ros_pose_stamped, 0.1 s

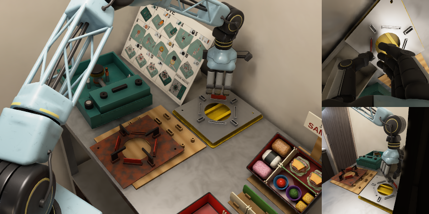R 879 -39 93, -4 -2 -100, -89 -45 4, 10, tips 0 -18 176, 30 16 178, 0 16 178, -30 16 178. Camera -116 -457 969, 61 41 -68, 56 -83 1
pose: {position: {x: 0.8785, y: -0.0395, z: 0.0931}, orientation: {x: 0.851, y: -0.525, z: -0.010, w: 0.018}}
gripper: {position: 0.0103}
thumb: {thumb_x: 0.0000, thumb_y: -0.0180, thumb_z: 0.1759}
index: {index_x: 0.0303, index_y: 0.0157, index_z: 0.1780}
middle: {middle_x: 0.0000, middle_y: 0.0157, middle_z: 0.1780}
ring: {ring_x: -0.0303, ring_y: 0.0159, ring_z: 0.1782}

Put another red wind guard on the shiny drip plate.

pose: {position: {x: 0.8338, y: -0.0303, z: 0.0955}, orientation: {x: 0.851, y: -0.525, z: -0.005, w: 0.016}}
gripper: {position: 0.0111}
thumb: {thumb_x: 0.0000, thumb_y: -0.0178, thumb_z: 0.1758}
index: {index_x: 0.0303, index_y: 0.0164, index_z: 0.1780}
middle: {middle_x: 0.0000, middle_y: 0.0162, middle_z: 0.1780}
ring: {ring_x: -0.0303, ring_y: 0.0164, ring_z: 0.1782}
